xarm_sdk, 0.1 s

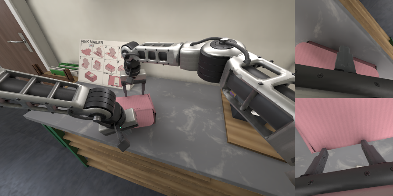R 574 -41 890, 9 0 -100, 0 100 0, 76. L 378 7 852, 24 -22 -95, 1 98 -22, 0. Base. Head -11 39. Camera 122 -16 1218, 76 -15 -63, -20 -98 0
right.set_servo_cartesian([574.3, -41.2, 890.0, 179.8, 5.1, 179.8])
right.set_gripper_position(586)
left.set_servo_cartesian([378.4, 6.8, 852.5, -166.9, 13.9, -177.4])
left.set_gripper_position(0)
base.move(0.0, 0.0, 0.0)
head.move(-11.5, 38.9)

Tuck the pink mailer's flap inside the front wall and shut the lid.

right.set_servo_cartesian([572.8, -44.8, 881.0, 180.1, 4.1, 179.5])
right.set_gripper_position(587)
left.set_servo_cartesian([400.6, 6.3, 876.4, -166.7, 14.5, -177.0])
left.set_gripper_position(1)
base.move(0.1, 0.0, 0.0)
head.move(-11.4, 39.0)
